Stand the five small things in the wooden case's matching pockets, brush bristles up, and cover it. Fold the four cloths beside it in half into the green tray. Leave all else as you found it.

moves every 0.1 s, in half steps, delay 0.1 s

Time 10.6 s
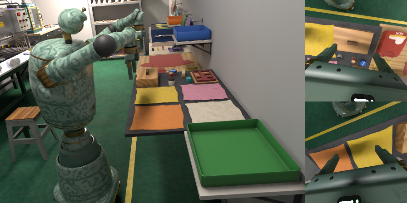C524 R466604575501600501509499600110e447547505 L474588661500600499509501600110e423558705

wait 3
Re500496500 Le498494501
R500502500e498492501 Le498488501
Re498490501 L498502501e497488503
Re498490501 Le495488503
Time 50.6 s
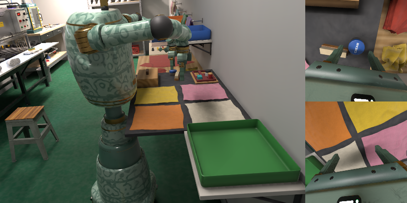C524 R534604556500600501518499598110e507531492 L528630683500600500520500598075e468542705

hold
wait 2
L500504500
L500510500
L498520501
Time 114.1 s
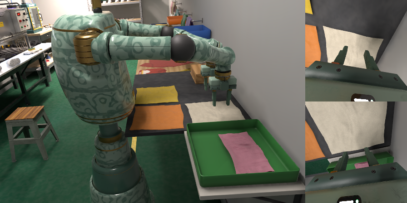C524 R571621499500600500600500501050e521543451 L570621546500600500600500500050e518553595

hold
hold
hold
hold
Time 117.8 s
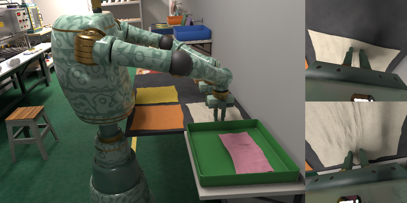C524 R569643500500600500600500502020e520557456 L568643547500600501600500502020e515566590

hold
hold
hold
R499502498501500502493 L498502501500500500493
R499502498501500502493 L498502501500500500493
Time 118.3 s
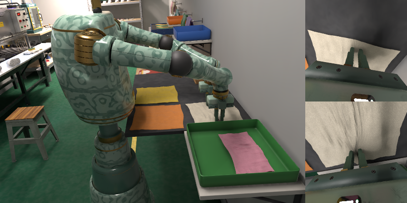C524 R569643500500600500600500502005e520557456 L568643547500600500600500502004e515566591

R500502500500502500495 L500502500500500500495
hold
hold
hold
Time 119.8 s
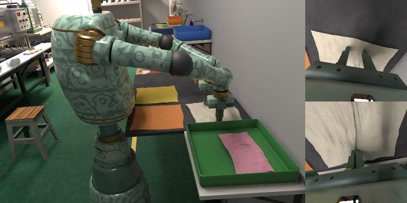C524 R569643500500600500600500501002e520557457 L567642546500600500600500502050e515565591

L500512500
hold
hold
L499506498500500500495
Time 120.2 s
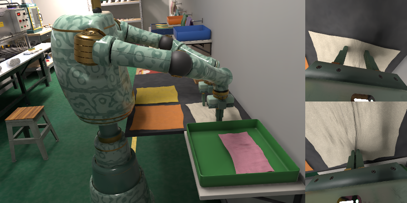C524 R569643500500600500600500501002e520557457 L567643547500600500600500502050e515566590

hold
hold
hold
L500506500500500500493
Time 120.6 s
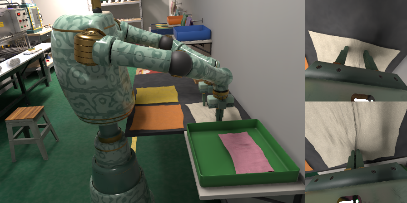C524 R569643500500600500600500501002e520557457 L567643546500600500600500502046e515566590

hold
hold
hold
L500506500500500500495
hold
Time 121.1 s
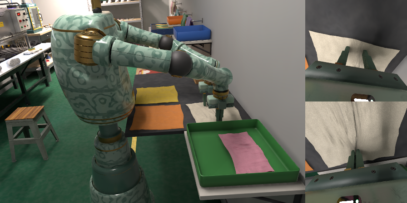C524 R569643500500600500600500501002e520557457 L568643546500600501600500502036e515566590

hold
hold
L500506500498500501493
hold
hold
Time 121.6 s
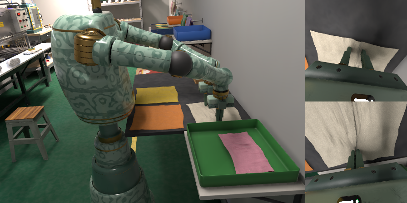C524 R569643500500600500600500501002e520557457 L568643546500600500600500502030e515566590

hold
L498506501500500500495
hold
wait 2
L498506501500500500494
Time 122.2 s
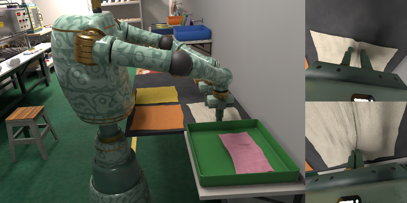C524 R569643500500600500600500501002e520557457 L568643546500600500600500502026e515566590

hold
hold
hold
L501506502500500500494
hold
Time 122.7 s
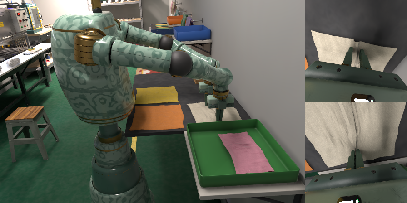C524 R569643500500600500600500501002e520557457 L567643546500600500600500502016e515566590

hold
hold
L500506500500500500496
hold
hold
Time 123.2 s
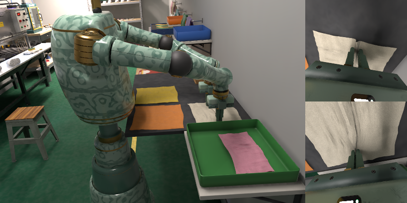C524 R569643500500600500600500501002e520557457 L568643546500600500600500501013e515566590

hold
L499506502500500500494
L499506502500500500494
hold
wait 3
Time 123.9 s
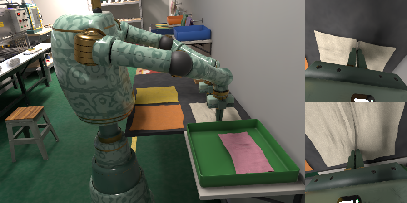C524 R569643500500600500600500501002e520557457 L567643546500600500600500501005e515566590

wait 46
R499498498 L501502502
R499492498 L501496502
R500482500 L498486501500500500495
R498474501 L498474501
R498468501 L498468501
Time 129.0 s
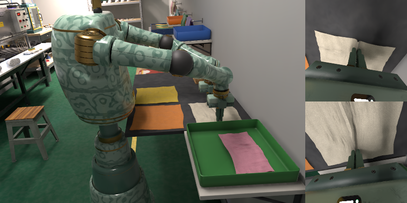C524 R569640500500600500600500501002e520555455 L568641546500600500600500501002e516564592

R500464500 L498464501e507474511
R498458501 L501456502
R498450501 L500450500
R498446499 L500446500
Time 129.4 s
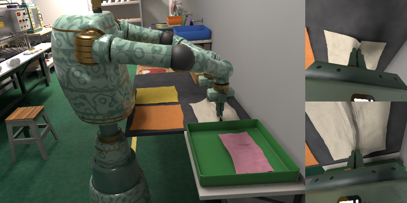C524 R569632500500600500600500501002e521549452 L568632546500600500600500501002e517559594

R498446499 L500444500
R500446500 L500444500
R500444500 L500444500
R498444501 L501444502
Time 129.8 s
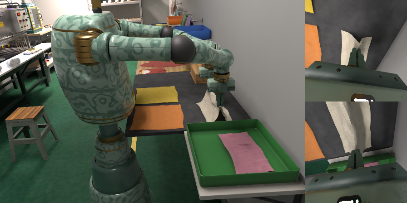C524 R569620500500600500600500501002e521541450 L568620546501600500600499501002e518552597

R498444501 L501444502
R500444500 L500444500
R498444501 L500444500
R498446499 L500446500
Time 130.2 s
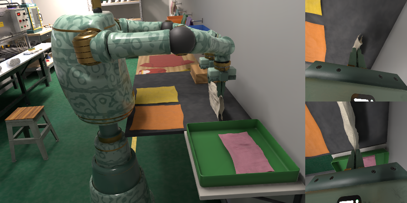C524 R569607500500600500600500501002e521533448 L568608546501600500600499501002e518545598

R499452498 L500450500
R500464500 L500462500
R500476500 L500476500
R498488501 L500488500
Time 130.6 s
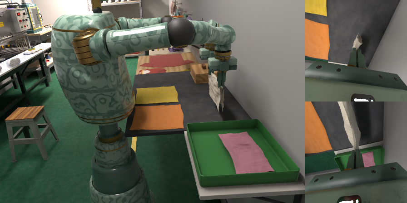C524 R569598500500600500600500501002e520528448 L568598546500600500600500501002e519540598

hold
hold
hold
L498500501
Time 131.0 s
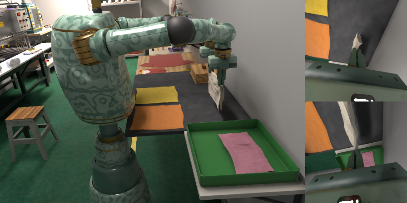C524 R569597500500600500600500501002e520528448 L569597546500600500600500501002e519540598

hold
B500495500
B500487500
B500478501
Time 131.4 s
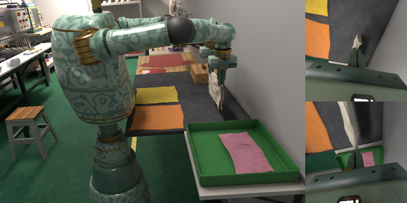C524 R569597499500600500600500501002e520528446 L568597546500600499600500501002e519540596

B500471500
B500464500
B500457501
B500452501
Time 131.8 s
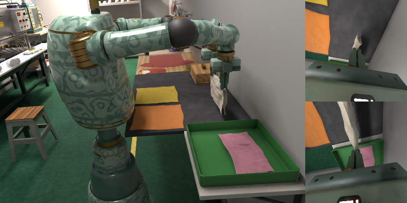C524 R569597484500600500600500501002e520528430 L569597531500600500600500501002e519540580

B500448501
B500445500
B500443500
B500444501
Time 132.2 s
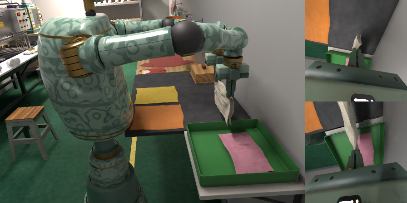C524 R570597461500600500600500502002e521528406 L569597508500600500600500502002e519540556

B500445501
B500447501
B500450501
B500455500
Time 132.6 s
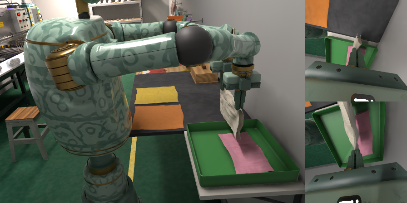C524 R570597437500600500600500502002e521528382 L569597484500600500600500502002e519540533

B500461500
B500468500
B500476501
B500484500
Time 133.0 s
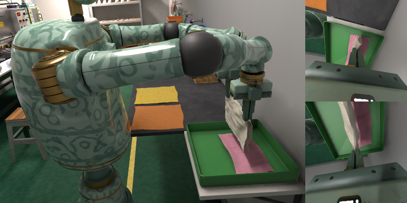C524 R570597420500600500600500502002e522528368 L570597467500600500600500502002e519540518

B500492500
hold
hold
hold
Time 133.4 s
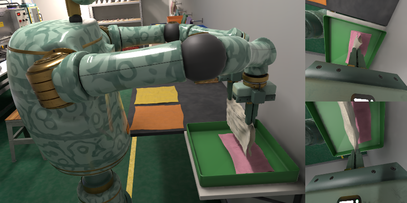C524 R571597418500600500600500502002e522528366 L570597465500600500600500502002e519540516

hold
hold
hold
hold
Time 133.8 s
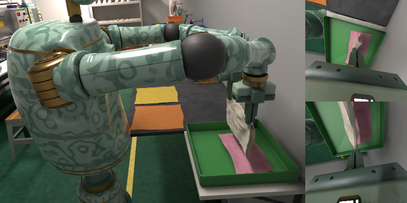C524 R571597418500600500600500502002e522528366 L570597465500600500600500502002e519540516

R508500500501500496500 L508500500501500496500
R520502499501500487500 L520502499501500487500
R537506498501500479500 L537504498501500479500
R549508499499500471500 L551506499499500471500
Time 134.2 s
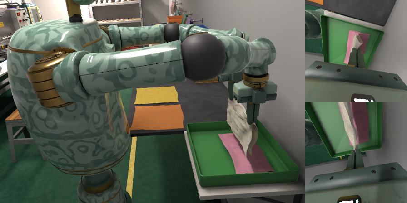C524 R574597418506600501600494502002e522529365 L573598465507600500600493502002e519541516

R558508501500500467500 L560508499500500467500
R562508500501500465500 L562508500501500465500
R562508498501500465500 L562508498501502465500
R557510497500500467500 L557508497500502467500
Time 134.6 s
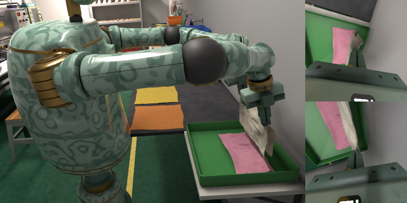C524 R587599418530595501595470502002e522532366 L586600465530595501595470502002e519545515

R544516501501500471500 L545516498499500471500
R529524501502500477500 L529526499500500475500
R515532500502500483500 L515532500499500482500
R502538499501500487500 L502536499499500488500
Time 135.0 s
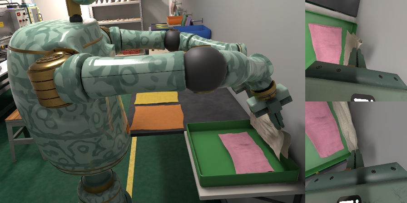C524 R596604417548588501588452501002e522536365 L595604464548588501588452501002e519550515

R492538500500500492500 L494538500500500492500
R485536500498500494500 L485538500500500494500
R479536499 L479536499
R475534500 L475536500
